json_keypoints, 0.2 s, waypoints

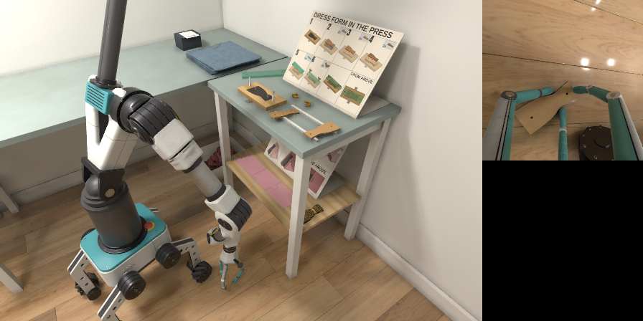R 265 -302 16, -25 -10 -96, -77 63 14, 49, tips 0 -30 199, 27 16 199, -26 16 199. Base. Camera -195 -908 1382, 55 55 -63, 68 -73 -5
{"arm": {"points": [295.9, -290.5, 131.6, 291.5, -324.0, 11.4, 239.1, -281.0, 20.8], "thumb": [0.0, -29.9, 199.4], "index": [27.1, 15.7, 199.3], "middle": [-26.4, 15.7, 199.2]}, "base": [0.0, 0.0, 0.000]}

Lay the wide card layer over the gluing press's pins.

{"arm": {"points": [295.1, -289.8, 129.3, 288.7, -321.4, 9.5, 240.4, -281.8, 18.2], "thumb": [0.0, -24.6, 199.5], "index": [22.6, 13.2, 199.3], "middle": [-22.4, 13.2, 199.2]}, "base": [-0.1, 0.0, 0.000]}
